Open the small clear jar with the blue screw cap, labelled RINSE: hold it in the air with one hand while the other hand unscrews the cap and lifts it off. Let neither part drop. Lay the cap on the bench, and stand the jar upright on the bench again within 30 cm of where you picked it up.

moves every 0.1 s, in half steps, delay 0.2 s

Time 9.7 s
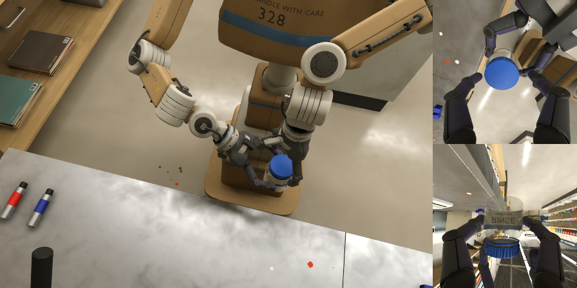C560 R540681335579553469537500593063t500457646i500537646e457651403 L541668335500600500472500596085t500551646i500450647e588575364

Lt500495500i500512500
L503498503t500490500i500512500
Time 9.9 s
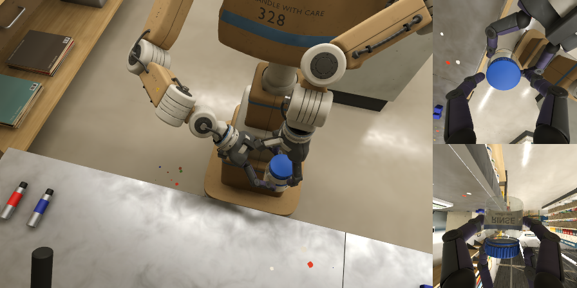C560 R540681335579553469537500593063t500457646i500537646e457651403 L541668334500600500472500596069t500542646i500457647e588575364

Lt500489500i500502500
Lt500494499i500510498
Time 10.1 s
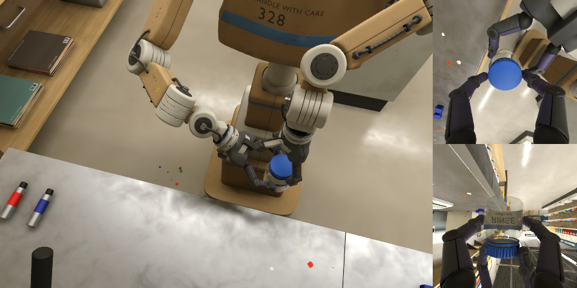C560 R540681335579553469537500593063t500457646i500537646e457651403 L541668334500600500472500596059t500538646i500463647e588575364

Lt500483495i500531490
Lt500471490i500548480
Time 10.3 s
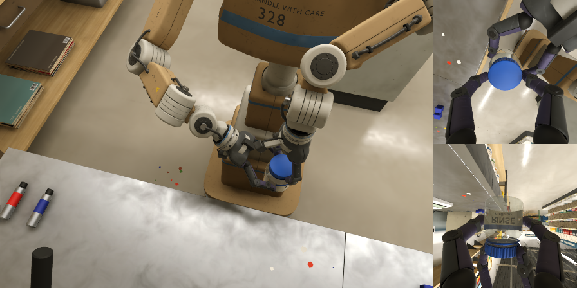C560 R540681335579553469537500593063t500457646i500537646e457651403 L541668334500600500472500596056t500536647i500464647e588575364

Lt500467488i500549478
Lt500465487i500549477
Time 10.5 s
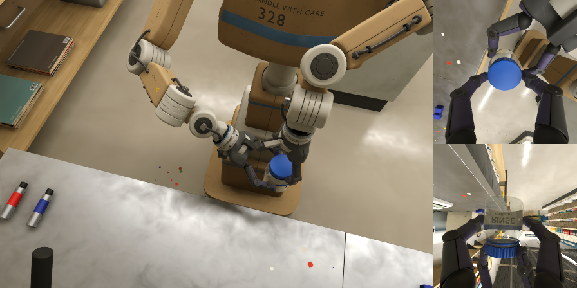C560 R540681335579553469537500593063t500457646i500537646e457651403 L541668334500600500472500596054t500536646i500465647e588575364

L503498503500498500500
L503498503500486500500
L503498503500470500500
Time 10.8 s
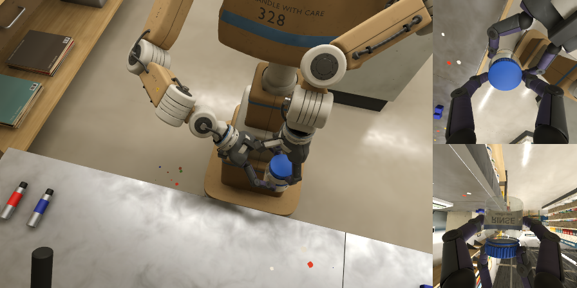C560 R540681335579553469537500593063t500457646i500537646e457651403 L541668334500600500472500596053t500535646i500466646e588575364

L503496503500456500500e502520489
R502498501 L503496503500446500500
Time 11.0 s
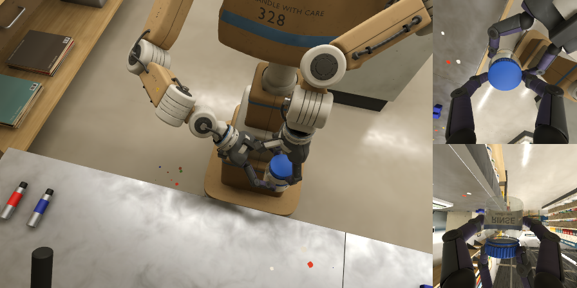C560 R540681335579553469537500593063t500457646i500537646e457651403 L541668334500600500469500595053t500535646i500466646e588576364

L502496501500434500500
L503496503500422500500
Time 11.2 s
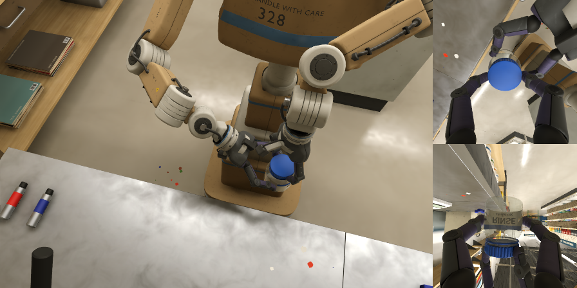C560 R540681336580553470535500594062t500458646i500536646e457651403 L541668334500600500456500590053t500535646i500466646e588577363

L503496503499406502500
L502496504499398502500
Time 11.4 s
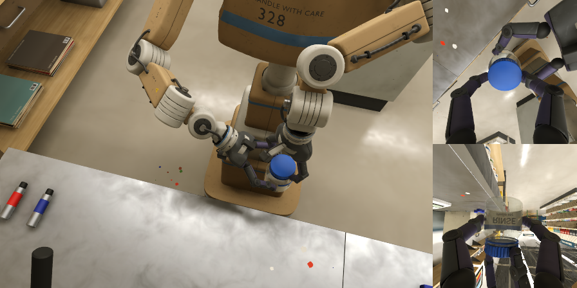C560 R540681336580553471535500594062t500457646i500536646e457651403 L541668334500600500438500578053t500535646i500466646e588578362

L503496503500390500500
L502496504502388501500
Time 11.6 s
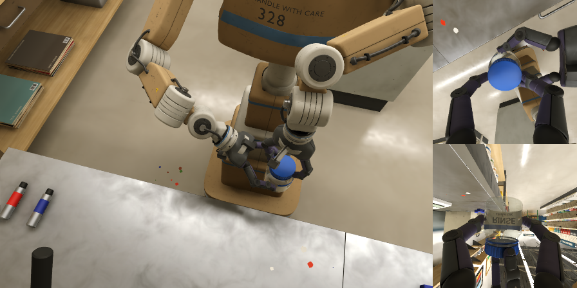C560 R539681336580553470535500594062t500458646i500536646e457651403 L541668334500600500416500555053t500535646i500466646e589580361

L502496504502384501500
L503496503500384500500e496508499
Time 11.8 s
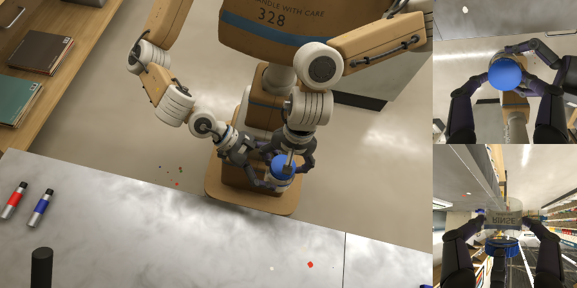C560 R540681335579553469536500593062t500458646i500536646e457651403 L541668334500600500402500519053t500535646i500466646e589582360

L503496503500386500500e495498503
L502496504499386502500e496498502
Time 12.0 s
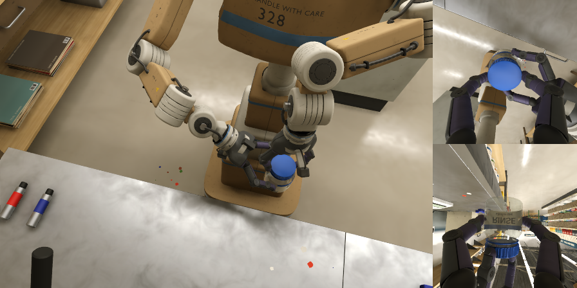C560 R539681335579553469537500593062t500458646i500536646e457652403 L541668334500600500403500477053t500535646i500466646e589585359

L502496504499386502500
L503496503500384500500e496502502
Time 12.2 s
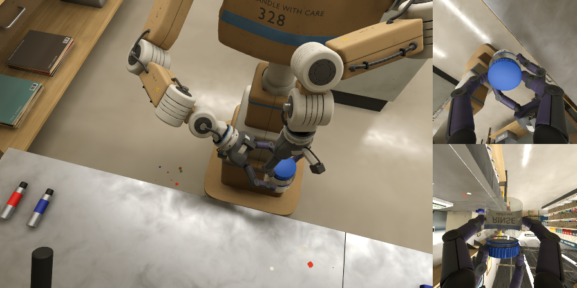C560 R540681335579553469537500593062t500458646i500536646e457651403 L541668334500600500420500440053t500535646i500466646e589584359

L503496503500386500500e493498505
L503494503500384500500e497498503
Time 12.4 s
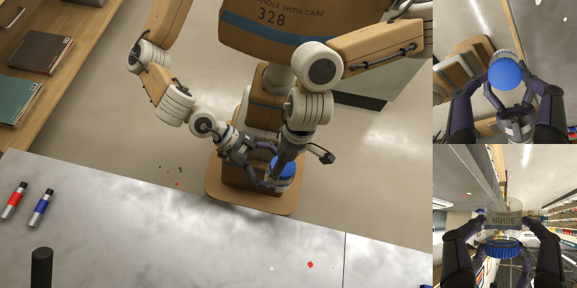C560 R540681335579553469537500593062t500458646i500536646e457651403 L541668334500600500451500413053t500535646i500466646e589585359

L503496503499384502500e497502500
L503496503500386500500e496502502
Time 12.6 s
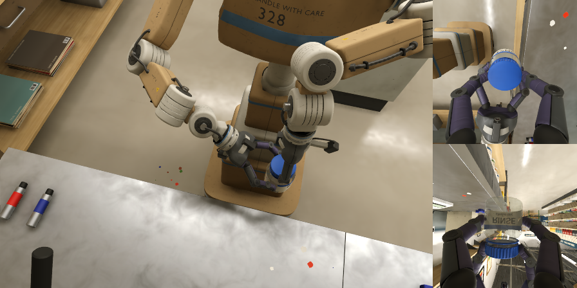C560 R540681335579553469537500593062t500458646i500536646e457651403 L541668334500600500490500400053t500535646i500466646e589584359

L505496504500388500500e497504500
L505496504500386500500e497504500
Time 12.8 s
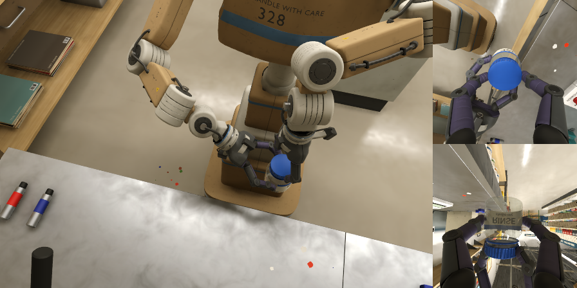C560 R540681335579553469537500593062t500458646i500536646e457651403 L541668334500600500533500405053t500535646i500466646e589584359

L503496503500388500500e496504502
L502496504500384500500e497500503
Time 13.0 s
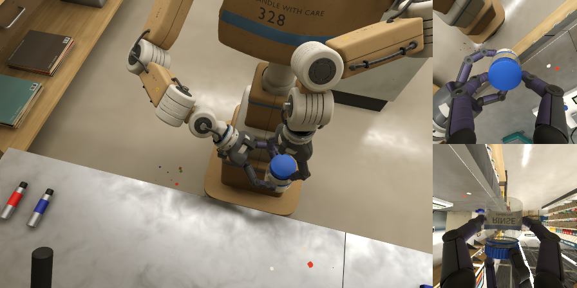C560 R540681335579553469537500593062t500458646i500536646e457651403 L541667334500600500568500426053t500535646i500466646e589584359

L502496504500386500500e497500503
L503496503500388500500
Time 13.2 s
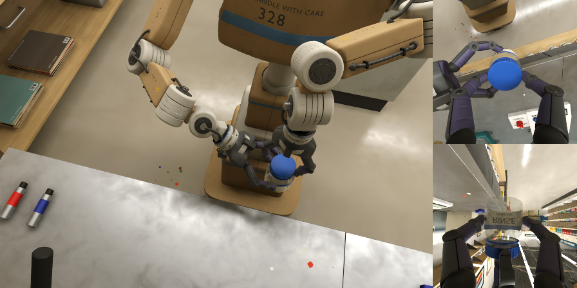C560 R540681335579553469537500593062t500458646i500536646e457651403 L541667334500600500591500459053t500535646i500466646e589584359

L503496503499394502500e498504499
L503496503499402502500e502496501
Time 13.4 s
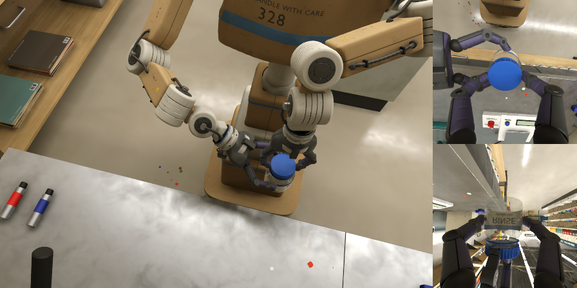C560 R539681336579553469537500593062t500458646i500537646e457651403 L541667334500600500600500500053t500535646i500466646e589584359

L505494504499424502500
L505496504502446501500
